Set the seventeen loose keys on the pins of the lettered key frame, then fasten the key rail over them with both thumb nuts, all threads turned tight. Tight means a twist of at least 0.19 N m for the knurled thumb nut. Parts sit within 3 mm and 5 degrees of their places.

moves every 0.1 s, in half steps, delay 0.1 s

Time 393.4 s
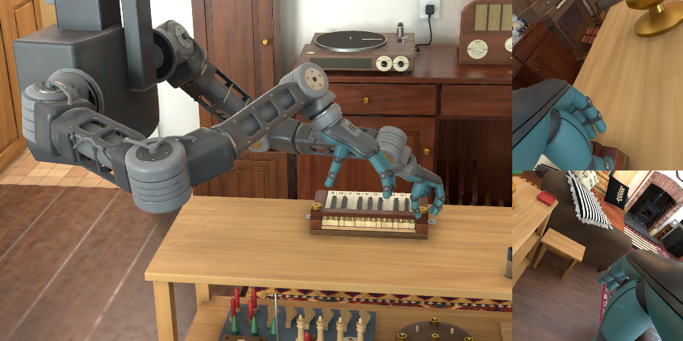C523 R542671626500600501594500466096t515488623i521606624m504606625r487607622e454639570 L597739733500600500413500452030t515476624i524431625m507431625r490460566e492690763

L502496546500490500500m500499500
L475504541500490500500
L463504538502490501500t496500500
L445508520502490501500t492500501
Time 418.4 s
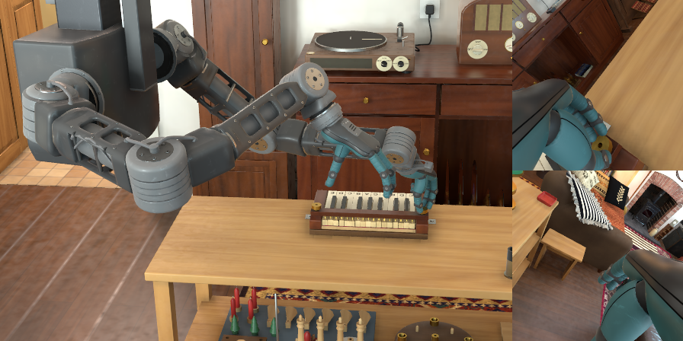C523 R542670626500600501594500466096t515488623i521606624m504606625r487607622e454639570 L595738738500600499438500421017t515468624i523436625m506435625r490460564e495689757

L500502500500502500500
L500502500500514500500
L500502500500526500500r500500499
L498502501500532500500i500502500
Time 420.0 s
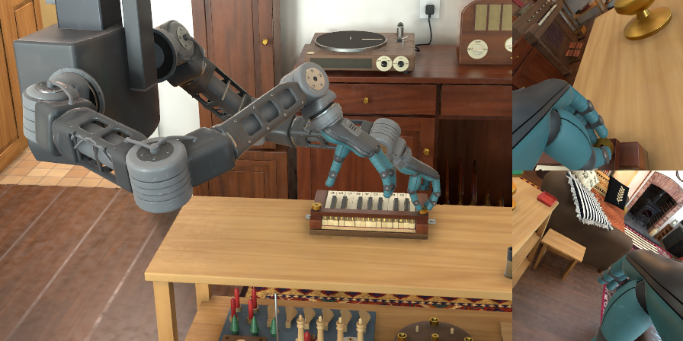C523 R542670626500600501594500466096t515488623i521606624m504606625r487607622e454639570 L595737739501600500405501468011t517465623i523439625m506438624r490459563e489689772

L497506503499530502500e497488528
L497506503500538500500
L497506503502538501500t498495498i500501499m500503499
L497506503502538501500t498494498i500502499r500500499
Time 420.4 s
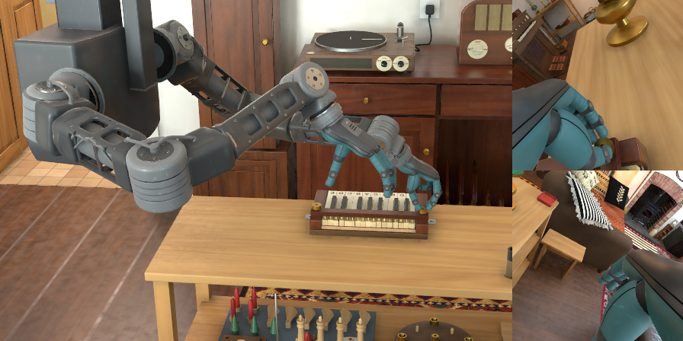C523 R542670627500600501594500466096t515488623i521606624m504606625r487607622e454639570 L595737739501600499401500488010t518464623i523439625m506438625r490459563e488688776

L497506503500538500500t498493498m500504499
L497508503500540500500t497492498i500503500
L498508501500536500500t497492497i500503499m500505498
L498508501500524500500t496491497r500500499
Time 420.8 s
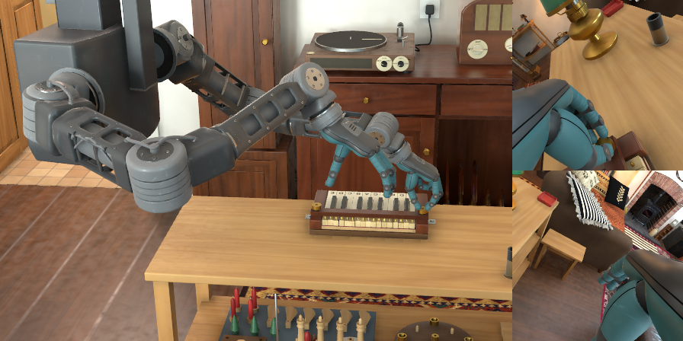C523 R542670627500600501594500466096t515488623i521606624m504606625r487607622e454639570 L595737739501600500401501515009t521463623i523440625m506438625r490459562e488685781

Lt496490496i499503498m500506497
Lt495489496i499504499
Lt496488496m501507497r500499499
Li499505499
L498506499t495494497i500501499m501503498r500500501
Lt494505501i500494501m501496500r500501504
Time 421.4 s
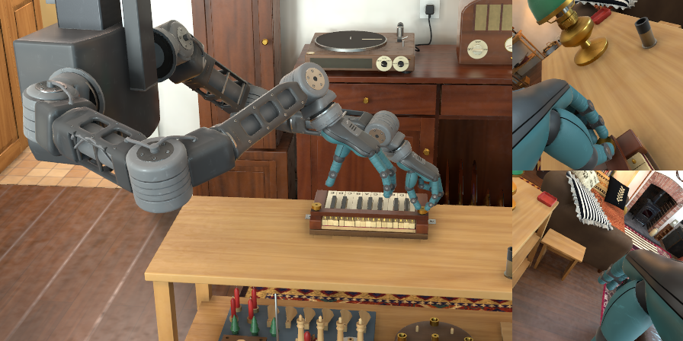C523 R542670627500600501594500466096t515488623i521606624m504606625r487607622e454639570 L595737739501600499402501521008t522463623i523441624m506439625r490458560e488684783

Lt493513501i500489501m501491500r500501505
Lt493515502i500488502m501491501r500501504
Lt494517502i500493501
Lt497509501
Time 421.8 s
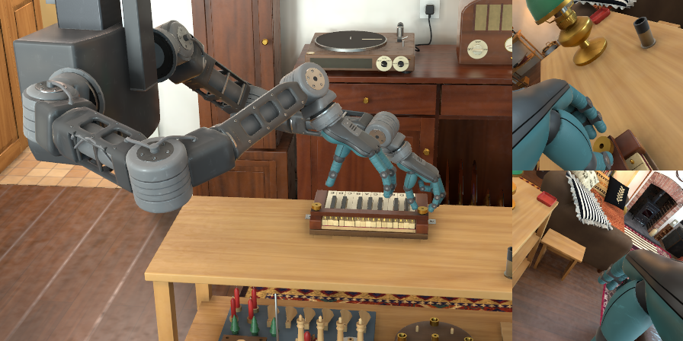C523 R542670626500600501594500466096t515488623i521606624m504606625r487607622e454639570 L595738739501600499402501522029t516474624i523430626m507430625r490460565e488684783

Lt500502500
Lt501498500
hold
hold
L500502500500484500500t500499500i500501500m500501500
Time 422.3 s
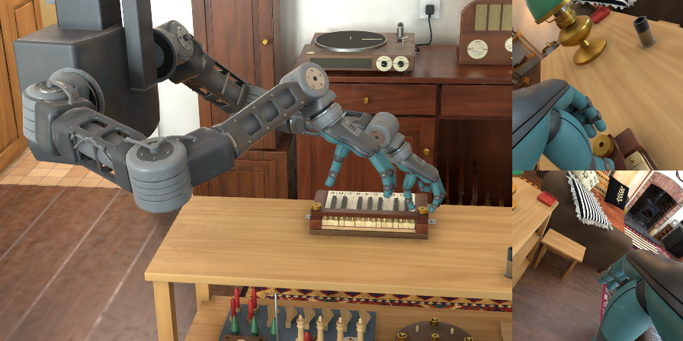C523 R542670627500600501594500466096t515488623i521606624m504606625r487607622e454639570 L594738739501600499402501522034t515478624i523429626m507429625r490460566e488684783

L501502498500468500500
L501502496500460500500
L501502498500460500500
L502500499500462500500
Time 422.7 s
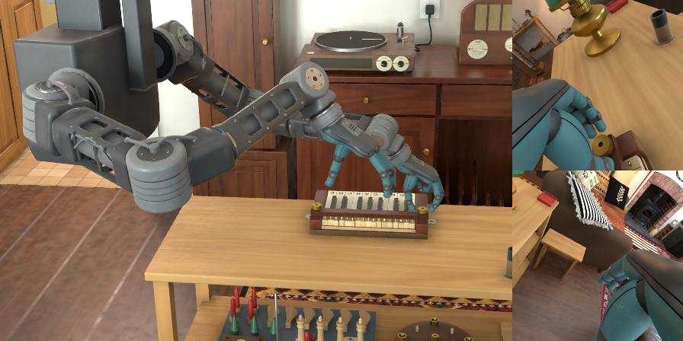C523 R542670626500600501594500466096t515488623i521606624m504606625r487607622e454639570 L594738739500600500400500504032t515477624i523430626m507430625r490460566e488686780

L500500500500462500500
L501500498500462500500
L501498498500462500500
L502498499502462501500e514504473
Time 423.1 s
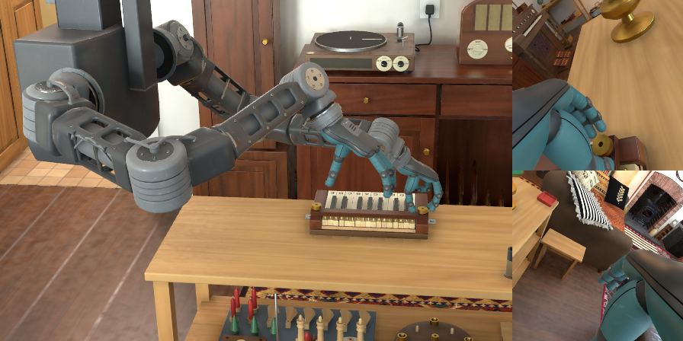C523 R542670627500600501594500466096t515488623i521606624m504606625r487607622e454639570 L594738739500600499403500476032t515477624i523430626m507430625r490460566e488689774

L501500498502462501500
L500500500500462500500
L501500498500462500500
L502500501500462500500
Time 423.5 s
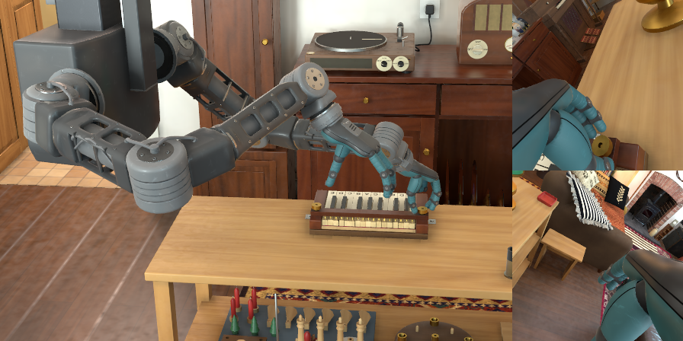C523 R542670627500600501594500466096t515488623i521606624m504606625r487607622e454639570 L595738739500600499413500450032t515477624i523430626m507430625r490460566e491690768

L502500499500462500500
L500500500500462500500
L501500498500464500500
L500500500502478501500
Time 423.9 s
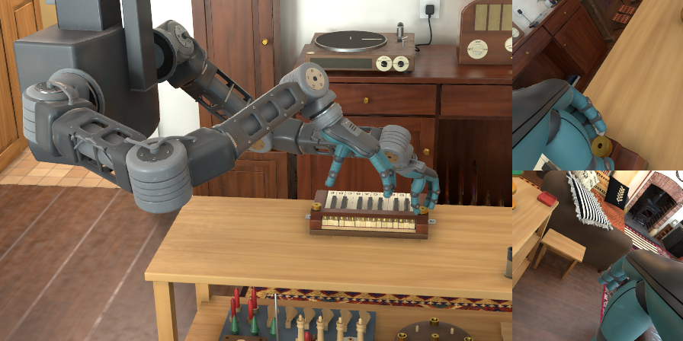C523 R542670627500600501594500466096t515488623i521606624m504606625r487607622e454639570 L595738739500600499430500429032t515477624i523430626m507430625r490460566e494690760

L501500498502492501500
hold
L500500500
Lt500494500i500506500m500506500
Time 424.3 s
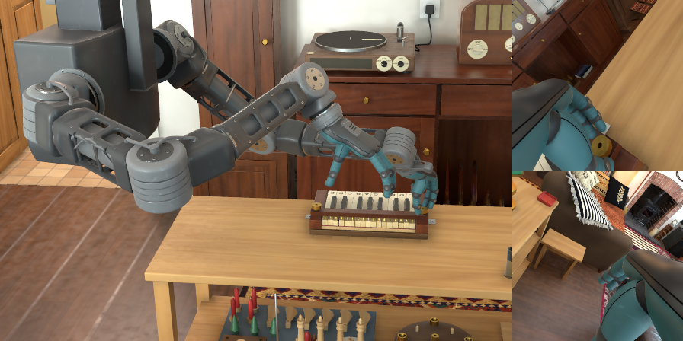C523 R542670627500600501594500466096t515488623i521606624m504606625r487607622e454639570 L595738739500600500438500422032t515477624i523430626m507430625r490460566e495689757

L500498500t500489500m500511500
L500496500500498500500i500507500m500506500
Lt500495500i500507500m500501500
L501500498t501492497i500505498m499506497
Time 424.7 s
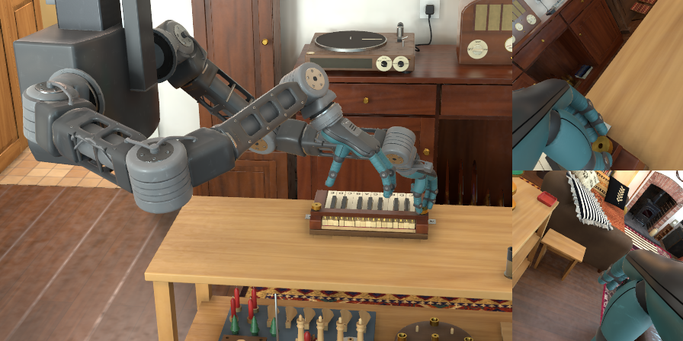C523 R542670627500600501594500466096t515488623i521606624m504606625r487607622e454639570 L595738739500600500438500422020t515471625i523436626m507435627r490460566e495689757

Lt503477490i498512495m499515493r500499498
Lt503473489i498513495m499516493r500500497
Lt502482493i499508497m499511495
Lt502483494i499506498m499511495r500500497
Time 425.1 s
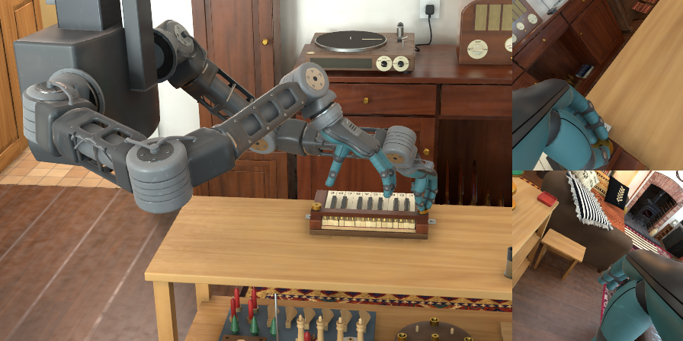C523 R542670627500600501594500466096t515488623i521606624m504606625r487607622e454639570 L595738739500600500438500421009t516464623i523442624m506437625r490459564e495689757

Lt502482493m499512495r500500497
L499504498500502500500t502481492i499507497
L498504499500514500500t502480491m500513494r500499498
L496504499499526502500t502479491i499508497r500499498
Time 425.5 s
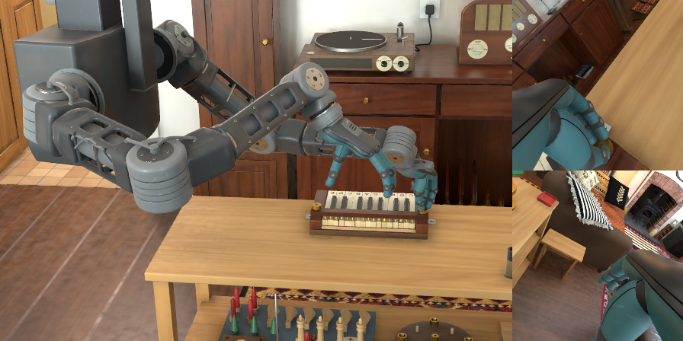C523 R542670627500600501594500466096t515488623i521606624m504606625r487607622e454639570 L595738739500600500438500421008t516464623i523442624m505438625r490460561e495689757

L498504499499532502500r500499498
L499504498500532500500t501478490i498509497m500514494r500499498
L499504498500534500500t500476489i498510496m500514493r500499498
L499504498500534500500t499477489i498510496r500499498
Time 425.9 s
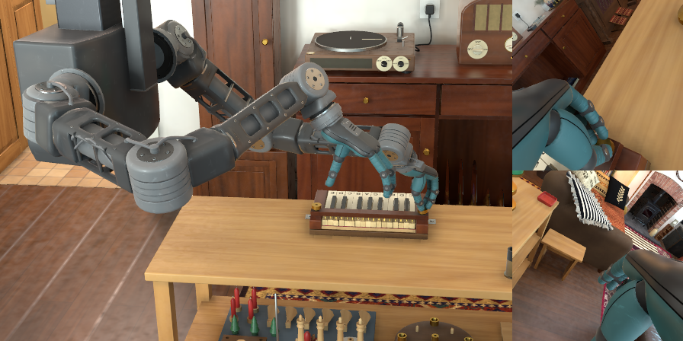C523 R542671627500600501594500466096t515488623i521606624m504606625r487607622e454639570 L595737739500600500424500435008t519464623i523442624m505439625r490458558e493690762

L499504496498534499500t498479491i499509497m500512494r500499498
L499504496500534500500t497480491m500511494
L499504496499536502500t496481492i499508497m500510495
L500504494499534502500t495482493e494490531
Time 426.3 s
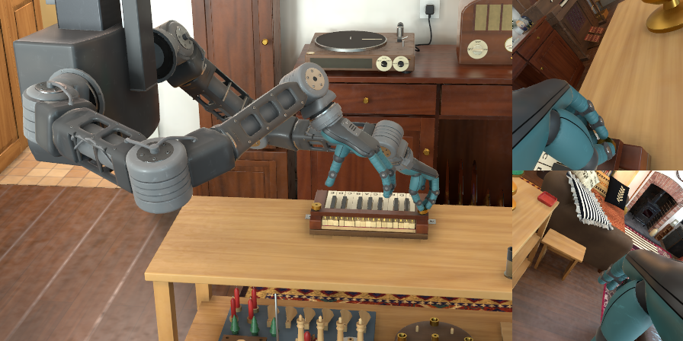C523 R542671627500600501594500466096t515488623i521606624m504606625r487607622e454639570 L595737740501600500411501454008t523464623i523441624m505440625r490457556e490690769

L500504494498522499500t494483493i499507497m501508495
Lt493484494m501507496
L498504491500504500500i499507498
Lt493483493m501508495
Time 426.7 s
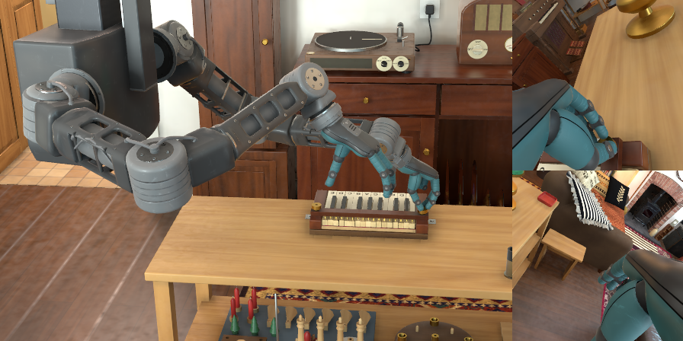C523 R542671627500600501594500466096t515488623i521606624m504606625r487607622e454639570 L595737740501600500406500467007t526463622i523441624m505441625r490457556e489689773

L500504492500504500500t493482492i498509497m501509495
L500506492500510500500
L501506490500520500500t493483493i499508497
L499506489499526502500
